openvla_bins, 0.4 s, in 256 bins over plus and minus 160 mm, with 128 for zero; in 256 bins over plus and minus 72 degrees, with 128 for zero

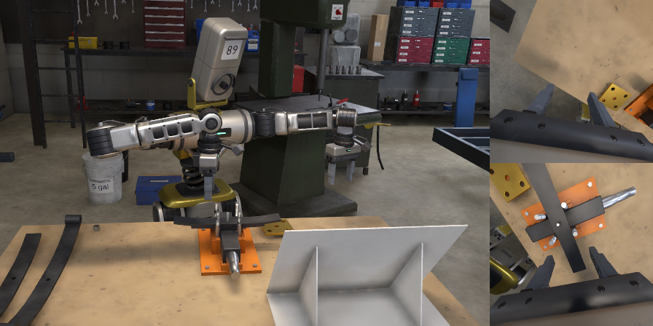R -103 81 1338, -3 95 32, -2 32 -95, 66. L 314 53 1517, -3 94 33, -88 13 -46, 64. Base. Camera 720, 3 -94 -33

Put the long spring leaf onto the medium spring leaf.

53 150 107 127 153 137 154 128 128 128 128 128 128 148 128 128 128
